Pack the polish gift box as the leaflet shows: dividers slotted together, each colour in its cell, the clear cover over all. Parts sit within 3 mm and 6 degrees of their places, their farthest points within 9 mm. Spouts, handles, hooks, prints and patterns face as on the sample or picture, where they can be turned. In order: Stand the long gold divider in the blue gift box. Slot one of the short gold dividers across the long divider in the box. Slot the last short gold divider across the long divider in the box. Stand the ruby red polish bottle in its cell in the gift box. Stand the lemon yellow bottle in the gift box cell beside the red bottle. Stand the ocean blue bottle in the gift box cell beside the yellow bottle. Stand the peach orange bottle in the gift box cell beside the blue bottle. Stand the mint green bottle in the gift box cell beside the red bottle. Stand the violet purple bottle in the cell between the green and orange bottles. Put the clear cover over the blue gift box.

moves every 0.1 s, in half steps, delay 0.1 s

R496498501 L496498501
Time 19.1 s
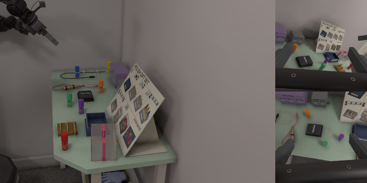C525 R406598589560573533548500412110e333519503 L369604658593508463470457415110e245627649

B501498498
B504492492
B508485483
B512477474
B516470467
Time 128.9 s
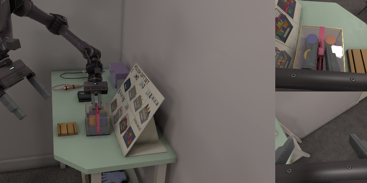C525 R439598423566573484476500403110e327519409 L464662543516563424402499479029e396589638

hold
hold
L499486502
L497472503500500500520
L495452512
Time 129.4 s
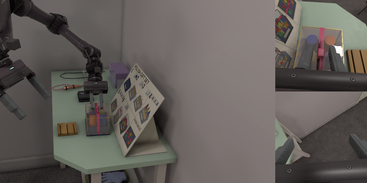C525 R439598423566573484476500403110e327519409 L464660543516563424402499478030e396589638

L493438527
L487440551
L483450567
L483464567
L486476556
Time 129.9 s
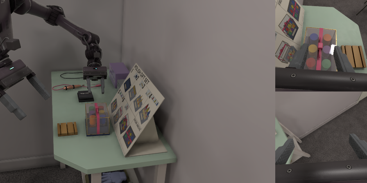C525 R439598423566573484476500403110e327519409 L461646555517563424402500478050e390579646

L489486538
L493492520
L496498509
hold
hold
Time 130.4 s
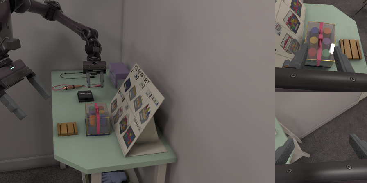C525 R439598423566573484476500403110e327519409 L459644562516563424402499479050e386574651

hold
hold
L498498501
hold
hold
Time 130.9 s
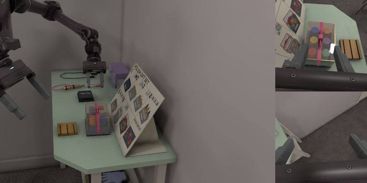C525 R439598423566573484476500403110e327519409 L459644562516563424402499479050e386574651

hold
hold
hold
hold
hold
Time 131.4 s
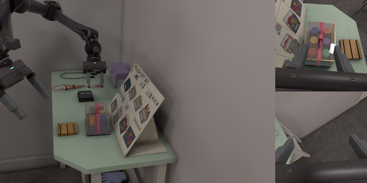C525 R439598423566573484476500403110e327519409 L459643562516563424402499479050e386574651

done
